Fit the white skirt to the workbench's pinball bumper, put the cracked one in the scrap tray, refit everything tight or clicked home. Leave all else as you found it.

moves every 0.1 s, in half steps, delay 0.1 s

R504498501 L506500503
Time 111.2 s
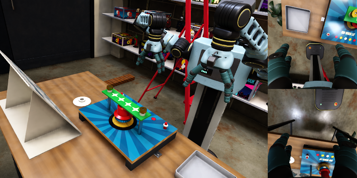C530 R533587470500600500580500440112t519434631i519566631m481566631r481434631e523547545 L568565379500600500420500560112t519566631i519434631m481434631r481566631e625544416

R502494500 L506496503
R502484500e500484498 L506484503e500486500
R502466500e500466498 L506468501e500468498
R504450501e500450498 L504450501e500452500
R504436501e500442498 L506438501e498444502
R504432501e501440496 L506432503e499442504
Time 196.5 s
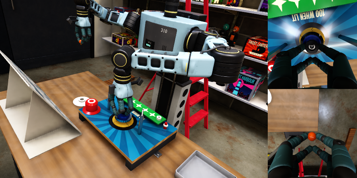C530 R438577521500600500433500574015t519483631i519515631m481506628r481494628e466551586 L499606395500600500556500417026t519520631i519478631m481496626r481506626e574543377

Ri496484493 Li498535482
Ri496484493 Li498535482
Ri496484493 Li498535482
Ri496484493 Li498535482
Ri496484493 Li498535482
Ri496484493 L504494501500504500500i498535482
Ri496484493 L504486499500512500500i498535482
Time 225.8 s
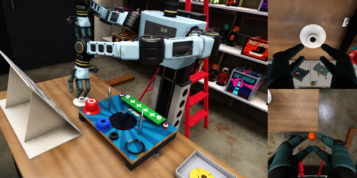C530 R438577521500600500433500574015t519483631i519515630m481506628r481494628e466551586 L448618441485598487568500426042t519529631i519471631m481471631r481529631e525550416

Ri495485494 L504540499
Ri495485494 L504538499
Ri495485494 L504528499
Ri495485494 L504518501t500497500i500502500m500502500r500498500
Ri495485494 L502508500t500488500i500512500m500512500r500489500
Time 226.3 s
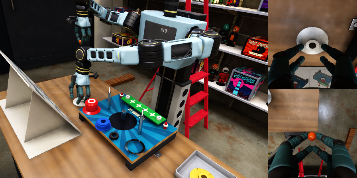C530 R438577521500600500433500574015t519483631i519515630m481506628r481494628e466551586 L448626441486598487568500426042t519529631i519471631m481471631r481529631e525554417

Ri495485494
Ri495485494 L502506500t500487499i500512500m500511500r500489500
Ri495485494 Lt500495498i500506498m500504499r500496499
Ri495485494 Lt500492497i500512496m500508497r500492497
Ri495485494 Lt500488495i500519493m500513494r500487494
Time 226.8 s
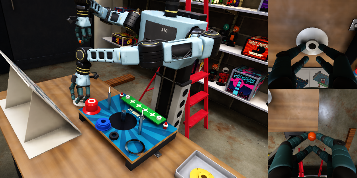C530 R438577521500600500433500574015t519483631i519515630m481506628r481494628e466551586 L448626441486598487568500426030t519522632i519476632m481483631r481517631e524554418

Ri495485494
Ri495485494 Lt500487496i500519494m500509496r500491496
Ri495485494 Lr500496499
Ri495485494
Ri495485494 L502494498
Ri495485494 L502478498
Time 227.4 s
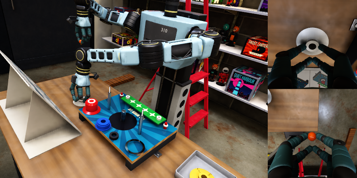C530 R438577521500600500433500574015t519483631i519515630m481506628r481494628e466551586 L448626441486598487568500426028t519522630i519478630m481494626r481507626e525555418

Ri495485494 L507444495
Ri495485494 L513410492t500491498i500516495m500500501r500500501
Ri495485494 L531394478t500494499i500512497m500496502r500504502
Ri495485494 L550392458t500492498i500514496m500498501r500502501
Ri495485494 L566396442t500490497i500515495m500501499r500499499
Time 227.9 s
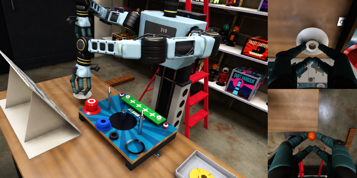C530 R438577521500600500433500574015t519483631i519515630m481506628r481494628e466551586 L451612439485598487568500426028t519522631i519478631m481492627r481508628e526548413

Ri495485494 L575400436t500489497i500517494m500504498r500496498
Ri495485494 L578400434t500488496i500519493m500505497r500495497e564444428
Ri495485494 L578400432e569446435
Ri495485494 L582406428e577452438
Ri495485494 L587416425m500503499r500497499e585460441
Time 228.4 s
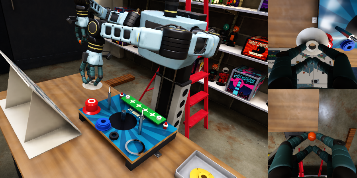C530 R438577521500600500433500574015t519483631i519515630m481506628r481494628e466551586 L466591425484598487567501426027t519521630i519478631m481494626r481507626e540536396

Ri495485494 L596438418
Ri495485494 L601460413
Ri495485494 L603492411
Ri495485494 L603520411
Ri495485494 L596552420
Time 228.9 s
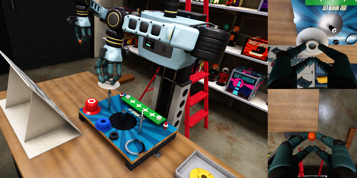C530 R438577521500600500433500574015t519483631i519515630m481506628r481494628e466551586 L486581408484598487567501426027t519521630i519478631m481494626r481507627e561531383

Ri495485494 L584576429
Ri495485494 L562584448
Ri495485494 L541576467
Ri495485494 L520552487
Ri495485494 Lt500489497i500518494
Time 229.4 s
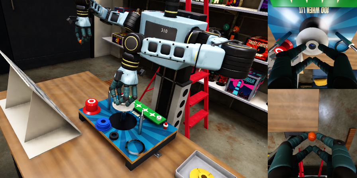C530 R438577521500600500433500574015t519483631i519515630m481506628r481494628e466551586 L500596395485598487568501426027t519521630i519478631m481494626r481507627e579539376

Ri495485494 L504508501t500493498i500513496m500497501r500503501
Ri495485494 Lt500495499i500509497m500494502r500506502
Ri495485494
Ri495485494 Li500509498m500496502
Ri495485494
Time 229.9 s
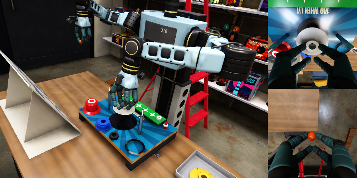C530 R438577521500600500433500574015t519483631i519515630m481506628r481494628e466551586 L500598395485598487568500426029t519522631i519478631m481489628r481512628e580540376

Ri495485494
Ri495485494 L502500498
Ri495485494
Ri495485494
Ri495485494
Ri495485494
Ri495485494
Ri495485494 L504502501
Ri495485494 L504510503
Ri495485494 L502518502
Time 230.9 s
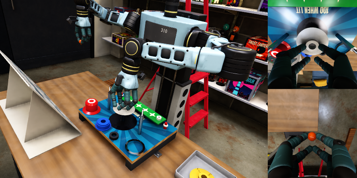C530 R438577521500600500433500574015t519483631i519515630m481506628r481494628e466551586 L500598395485598487568500426029t519522631i519477631m481487629r481512628e580540376

Ri495485494 L502526502
Ri495485494 L502532500
Ri495485494 L502542500
Ri495485494 L504550501e496516499
Ri495485494 L502552500e492512501
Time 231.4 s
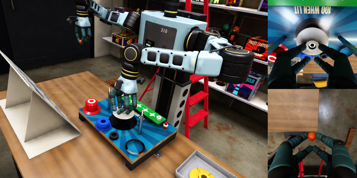C530 R438577521500600500433500574015t519483631i519515630m481506628r481494628e466551586 L500604395486598487568500426029t519522631i519477631m481487629r481512628e580543376

Ri495485494 L504546501t500494499i500511497m500502500r500499500e492514501
Ri495485494 L502530500t500492498i500513496m500504499r500497499e494510501
Ri495485494 L502516500t500495499i500509498m500502499
Ri495485494 L502506500t500499500i500502500m500499500r500501500
Ri495485494 Lt500502500i500498500m500496501r500503501
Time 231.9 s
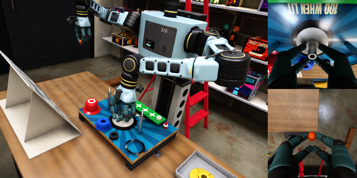C530 R438577521500600500433500574015t519483631i519515630m481506628r481494628e466551586 L500613395486598487568500426028t519522631i519478631m481490628r481511628e579545376

Ri495485494 Lt500504500i500496500m500494501r500506501
Ri495485494 Lt500507500i500493500m500489501r500511501
Ri495485494 Lt500508500i500492500m500486502r500513502
Ri495485494 Lt500505500r500512502
Ri495485494 Lt500501500i500499500m500492501
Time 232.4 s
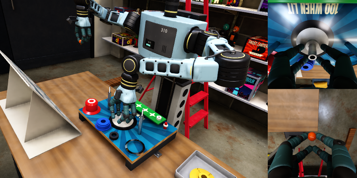C530 R438577521500600500433500574015t519483631i519515630m481506628r481494628e466551586 L500613395485598487568500426042t519529631i519471631m481480630r481520629e579545376

Ri495485494 L504496501t500503500i500496500m500490501r500510501
Ri495485494 L502488500i500497500
Ri495485494 L502474500500502500500t500503500m500494500
Ri495485494 L500456500500506498500
Ri495485494 L498444498497522495500
